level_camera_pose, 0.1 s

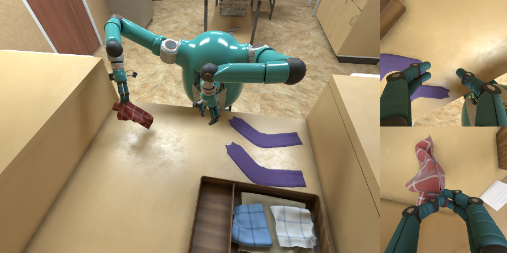R -353 641 714, 3 86 -50, 53 -44 -73, 0, tips 0 -4 142, 12 5 145, -12 7 145. L 48 690 627, -2 100 -9, -61 6 79, 49, tips 0 34 145, 12 -33 147, -12 -33 147. Base. Camera 878, -4 77 64, 100 5 0
R412660428503586450553456427000t500500500i500500500m500500500 L512672407498600491439506579049t500500500i500500500m500500500 B500500500

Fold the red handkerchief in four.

R411661428503587450553456427000t500514492i500487493m500487493 L512673406498600491439506579050
